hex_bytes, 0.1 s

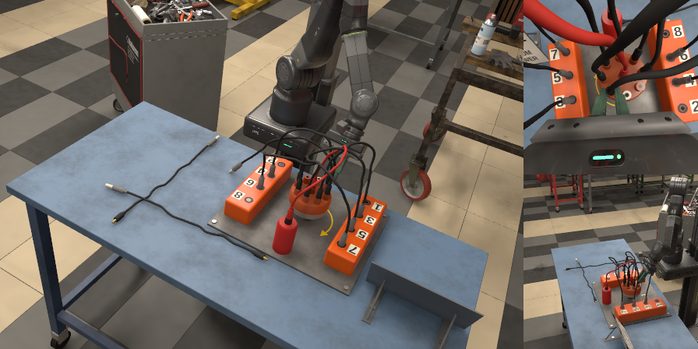R 324 869 1125, -27 87 -41, -83 0 55, 14. Base. Camera 1028, 9 62 78, 99 -14 0

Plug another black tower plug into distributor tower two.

7E87FF829800800800FFF800800800
